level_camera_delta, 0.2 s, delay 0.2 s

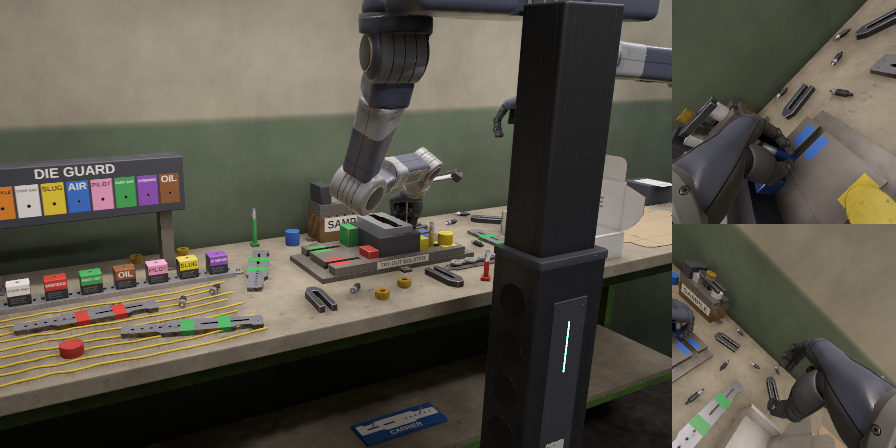R 480 220 1693, -10 99 11, -63 -15 76, 52, tips 15 13 124, 24 80 125, 7 80 125, -10 40 66, -21 39 59. L 204 464 1611, -1 100 7, 24 7 -97, 2, tips 14 -37 124, 24 -54 125, 5 -54 125, -10 -43 56, -22 -42 51. Base. Camera 518, 0 27 96, 100 -1 0

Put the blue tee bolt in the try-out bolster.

R500500500500500500501t500500500i500500500r500500500l499500499 L497499498500500500498t501492498i499504499m500504498r500500500l501501501 B500500500
